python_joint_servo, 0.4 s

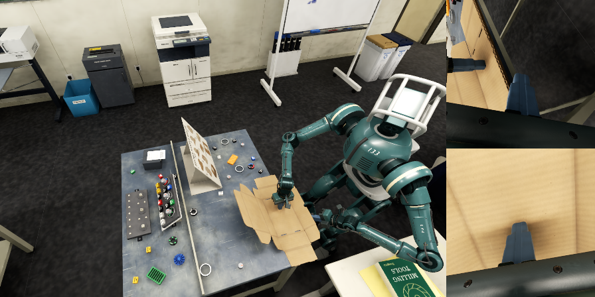R joints 59 13 -78 78 61 -83 153, 468 -3 775, 2 8 -100, 100 -1 2, 0. L joints 2 57 -47 127 35 -32 90, 333 110 788, 44 -63 -64, -34 55 -77, 0. Torso joints 387. Base. Camera 985 564 2009, -20 -65 -73, -96 28 1
right.servo_j([1.024, 0.221, -1.369, 1.361, 1.060, -1.447, 2.676])
right.gripper.move(0.000)
left.servo_j([0.032, 0.987, -0.822, 2.215, 0.609, -0.559, 1.576])
left.gripper.move(0.000)
torso.move(0.387)
base.move(0.000, 0.000, 0.000)

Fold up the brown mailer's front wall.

right.servo_j([1.006, 0.219, -1.376, 1.341, 1.059, -1.423, 2.660])
left.servo_j([0.212, 0.969, -0.788, 2.216, 0.889, -0.757, 1.665])
